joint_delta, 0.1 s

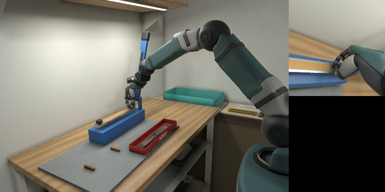R joints 17 36 80 26 14, 721 -177 111, 6 13 -99, 88 -47 0, 8, tips 14 30 123, 19 62 124, 6 45 63. Torso joints 486. Base. Camera 100 649 435, 52 -81 -26, -85 -53 -4

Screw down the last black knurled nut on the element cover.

R503499499501502492t507520493i501483493m500500500 B500500500
